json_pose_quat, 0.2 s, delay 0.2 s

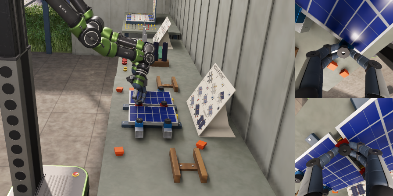R 559 -72 100, 0 0 -100, 50 86 1, 22, tips 0 -19 144, 12 20 146, -12 19 146. L 558 143 100, 1 0 -100, -84 -54 -1, 21, tips 0 19 144, 12 -19 146, -12 -17 146. Base. Camera 519 -1685 845, 5 91 -41, 100 -3 5
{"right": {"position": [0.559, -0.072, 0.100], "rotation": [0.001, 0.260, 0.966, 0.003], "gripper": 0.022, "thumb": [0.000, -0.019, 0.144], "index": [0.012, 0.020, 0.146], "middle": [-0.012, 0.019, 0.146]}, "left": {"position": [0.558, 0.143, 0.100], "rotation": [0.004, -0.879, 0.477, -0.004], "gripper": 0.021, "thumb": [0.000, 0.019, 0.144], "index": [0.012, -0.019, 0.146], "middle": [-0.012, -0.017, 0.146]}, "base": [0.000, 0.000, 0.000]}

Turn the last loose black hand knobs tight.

{"right": {"position": [0.560, -0.069, 0.101], "rotation": [-0.002, 0.706, 0.708, 0.001], "gripper": 0.007, "thumb": [0.000, 0.001, 0.135], "index": [0.012, 0.004, 0.141], "middle": [-0.012, 0.004, 0.141]}, "left": {"position": [0.558, 0.144, 0.102], "rotation": [0.002, -0.524, 0.851, -0.001], "gripper": 0.006, "thumb": [0.000, -0.001, 0.135], "index": [0.012, -0.001, 0.139], "middle": [-0.012, -0.002, 0.141]}}
